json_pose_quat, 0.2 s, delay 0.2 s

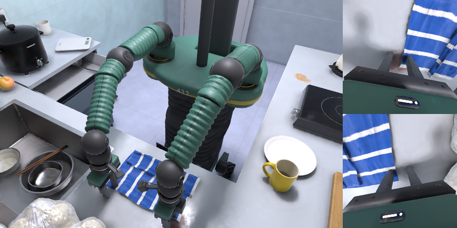R 648 -54 866, -1 0 -100, 100 8 -1, 40. L 632 182 865, 0 0 -100, -100 -8 0, 40. Base. Camera 943 363 1669, -63 -36 -68, -50 87 0
{"right": {"position": [0.648, -0.054, 0.866], "rotation": [0.002, -0.679, -0.734, 0.004], "gripper": 0.040}, "left": {"position": [0.632, 0.182, 0.865], "rotation": [0.002, 0.735, -0.678, 0.001], "gripper": 0.040}, "base": [0.000, 0.000, 0.000]}

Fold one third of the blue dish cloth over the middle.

{"right": {"position": [0.602, -0.057, 0.902], "rotation": [0.001, -0.679, -0.734, 0.001], "gripper": 0.026}, "left": {"position": [0.587, 0.178, 0.901], "gripper": 0.025}}
